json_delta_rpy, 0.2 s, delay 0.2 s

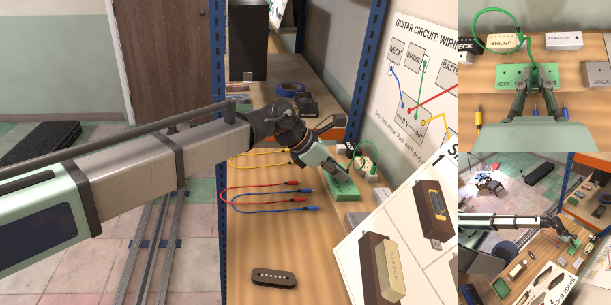R 230 -844 56, -26 -70 -66, -94 35 0, 11. Base. Camera -258 -369 510, 79 -30 -53, -36 -93 -1

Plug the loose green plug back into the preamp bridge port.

{"arm": {"position": {"x": -0.5, "y": 0.4, "z": -0.2}, "grip": 0.27}}
